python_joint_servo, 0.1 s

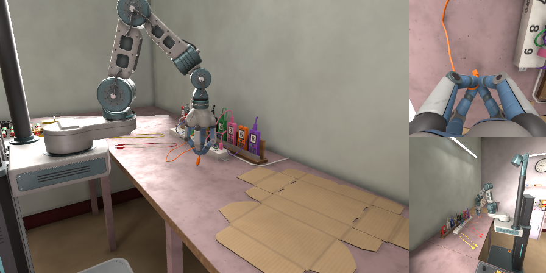R joints 1 28 9 133 0 38 16, 470 -140 74, 0 0 -100, 70 -72 0, 4, tips 0 -12 156, 11 0 156, 0 11 156, -11 0 157. Torso joints 574. Base. Camera -42 -921 416, 54 79 -30, 83 -56 1
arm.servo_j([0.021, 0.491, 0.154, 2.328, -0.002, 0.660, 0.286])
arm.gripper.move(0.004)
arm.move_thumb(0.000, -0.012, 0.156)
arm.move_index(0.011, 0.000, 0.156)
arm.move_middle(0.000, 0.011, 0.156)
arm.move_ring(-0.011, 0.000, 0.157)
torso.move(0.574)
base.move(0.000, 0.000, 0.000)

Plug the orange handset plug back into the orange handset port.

arm.servo_j([0.021, 0.491, 0.155, 2.328, -0.002, 0.658, 0.286])
arm.gripper.move(0.000)
arm.move_thumb(0.000, -0.009, 0.155)
arm.move_index(0.006, 0.000, 0.153)
arm.move_middle(0.000, 0.005, 0.153)
arm.move_ring(-0.005, 0.000, 0.153)
